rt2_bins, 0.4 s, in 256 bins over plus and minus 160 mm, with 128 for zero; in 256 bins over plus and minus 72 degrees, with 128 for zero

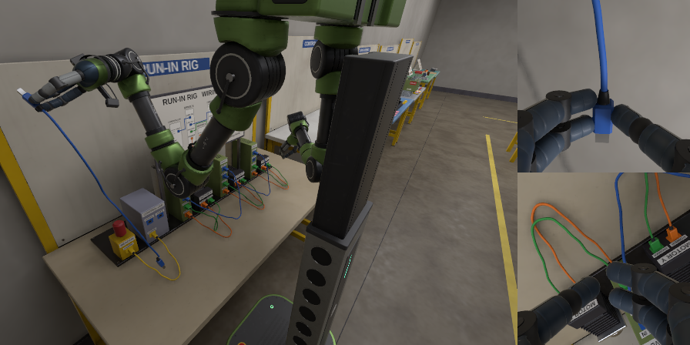R 345 -447 244, 41 8 -91, 41 88 26, 6, tips 0 -12 146, 12 11 146, -12 11 147. L 414 493 692, 1 94 -33, -86 17 47, 11, tips 0 14 145, 12 -14 146, -12 -14 146. Base. Camera -254 650 843, 50 -71 -50, -80 -59 5

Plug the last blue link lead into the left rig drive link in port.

0 128 128 128 128 128 128 243 128 128 128 128 128 128 128 128 128 128 128 128 128 128 128 255 128 128 128 128 128 128 128 128 128 128 128 128
